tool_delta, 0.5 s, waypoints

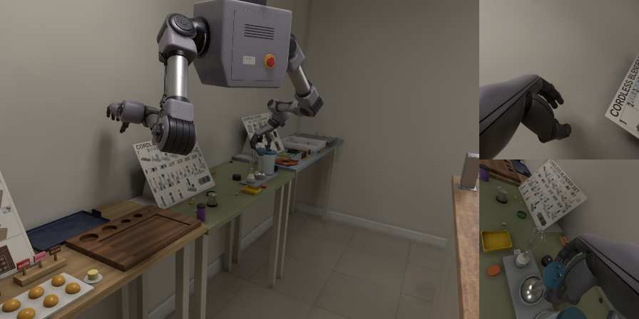R 139 432 1887, 0 100 0, -99 0 -13, 54, tips 15 9 124, 23 76 125, 5 80 125, -11 40 66, -27 38 59. L -446 248 1374, -40 74 54, 28 66 -70, 40, tips 15 -19 124, 23 -74 125, 5 -75 125, -13 -75 122, -34 -75 109. Base. Camera 1393, 1 26 97, 100 -6 0

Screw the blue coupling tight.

R500500507500500516480t503545487i498479494m500478493r500500497l500500497 L500500500500500500499t500500500i500500500m500501500r500500500l500500500 B500500500
